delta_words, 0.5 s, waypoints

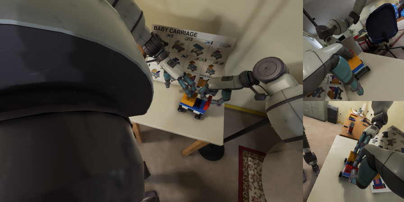R 270 569 307, -9 98 -18, -85 2 53, 2, tips 25 41 132, 27 71 135, 9 56 79. L 138 586 387, 31 91 -27, -69 41 60, 119, tips 21 14 152, 30 -130 153, 6 -131 154. Base. Head 67 62. Camera 1443, 0 88 48, 100 0 0

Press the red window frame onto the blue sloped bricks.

R right 1 down 3 cw 1 open 8t500493500i499506500m500500501 L down 1 tipaway 0t500500500i500500500m500502500 B500500500
